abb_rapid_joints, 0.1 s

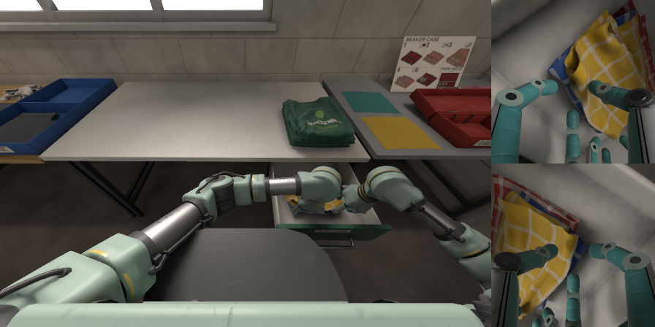R joints 13 60 -22 122 87 -108 -108, 401 -378 750, 23 0 -97, -97 0 -23, 45, tips 0 -30 146, 26 15 146, -26 15 146. L joints 58 -18 -83 78 80 -113 -53, 401 -232 750, 23 -10 -97, 97 1 23, 45, tips 0 31 147, 27 -15 147, -26 -15 147. Torso joints 309. Base. Head 0 49. Camera 103 -4 1341, 66 0 -75, 0 -100 0
T_ROB_R: MoveAbsJ [12.9,59.8,-22.0,121.6,87.4,-108.0,-107.8], vmax, fine, tool0;
T_ROB_R: g_MoveTo 44.7;
T_ROB_R: Set_thumb [0.0,-30.2,146.4];
T_ROB_R: Set_index [26.5,15.4,146.3];
T_ROB_R: Set_middle [-26.0,15.3,146.2];
T_ROB_L: MoveAbsJ [57.6,-18.4,-83.4,77.7,79.7,-113.3,-52.6], vmax, fine, tool0;
T_ROB_L: g_MoveTo 45.1;
T_ROB_L: Set_thumb [0.0,30.5,146.6];
T_ROB_L: Set_index [26.7,-15.2,146.5];
T_ROB_L: Set_middle [-26.1,-15.5,146.6];
Set_torso [308.7];
Set_base [0.0,0.0,0.0];
Set_head [0.0,48.6];

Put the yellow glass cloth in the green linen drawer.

T_ROB_R: MoveAbsJ [15.9,63.3,-22.7,124.9,92.8,-110.3,-103.8], vmax, fine, tool0;
T_ROB_R: g_MoveTo 44.3;
T_ROB_R: Set_thumb [0.0,-30.7,146.4];
T_ROB_R: Set_index [26.1,15.3,146.2];
T_ROB_R: Set_middle [-26.7,15.0,146.1];
T_ROB_L: MoveAbsJ [60.6,-18.6,-82.3,80.8,85.2,-117.9,-48.0], vmax, fine, tool0;
T_ROB_L: g_MoveTo 44.9;
T_ROB_L: Set_thumb [0.0,30.7,146.4];
T_ROB_L: Set_index [26.7,-15.0,146.6];
T_ROB_L: Set_middle [-26.0,-15.5,146.7];
